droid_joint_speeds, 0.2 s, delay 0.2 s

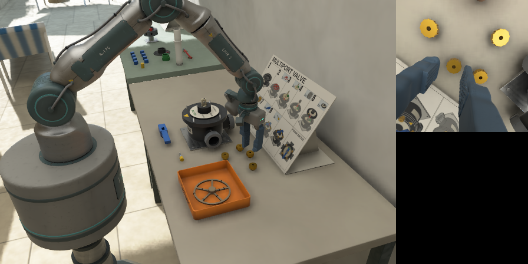R joints -5 49 93 0 38 -29, 625 51 51, 0 0 -100, -55 83 0, 35. Torso joints 259. Base. Camera 311 -936 749, 12 84 -53, 98 -17 -5

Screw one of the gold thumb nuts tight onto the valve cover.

[-0.01, 0.16, -0.04, 0.00, -0.12, 0.01, 0.61, 0.000, 0.000, 0.000, 0.00]
